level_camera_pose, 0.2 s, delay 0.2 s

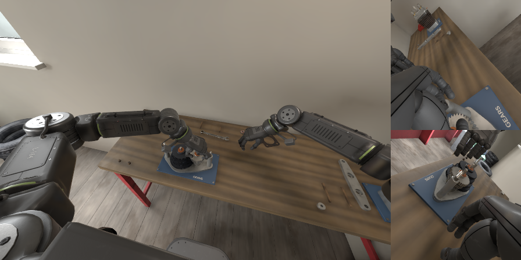R 228 478 352, 0 100 0, -99 0 13, 22, tips 12 22 105, 20 57 106, 5 57 105, -8 34 55, -18 32 50. L 8 471 295, 0 100 1, -99 -1 16, 20, tips 14 -17 90, 14 -62 92, 5 -36 62, -8 -34 55, -18 -33 49. Base. Camera 1426, 0 72 69, 100 0 0
R557620338500600500401500513022t500500500i500500500m500500500r500500500l500500500 L502618324500600501401499516020t500500500i500500500m500500500r500500500l500500500 B500500500

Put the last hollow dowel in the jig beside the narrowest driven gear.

Rr500500501 L507619320499600501404499529020r500500499l501501501
